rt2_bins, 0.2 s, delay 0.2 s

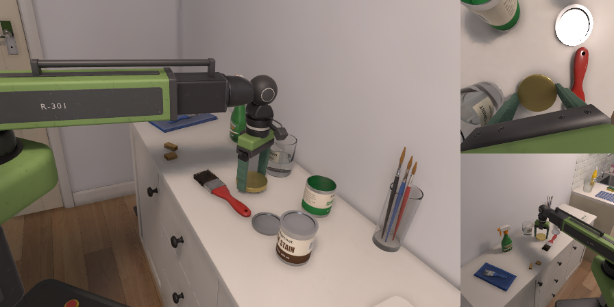R 409 -498 25, 0 0 -100, -94 34 0, 88. Camera -342 -645 515, 84 24 -48, 31 -95 6

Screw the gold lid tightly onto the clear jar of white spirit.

0 128 128 144 128 128 128 77
